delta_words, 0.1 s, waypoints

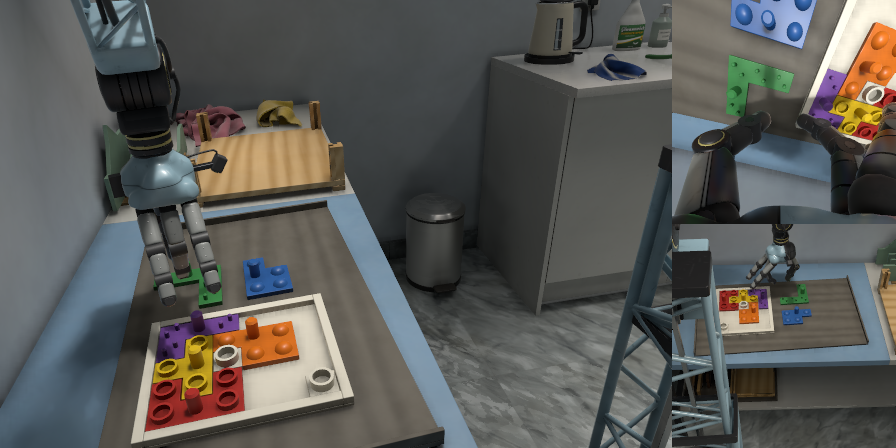R -275 396 673, -1 100 0, 43 0 -90, 35, tips 0 -30 176, 30 124 157, 0 28 178, -30 124 157. Camera 506, -3 46 89, 100 6 0

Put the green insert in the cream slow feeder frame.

R left 8 up 1 away 28 ccw 27 open 1t500499500i500500500m500500500r500500501
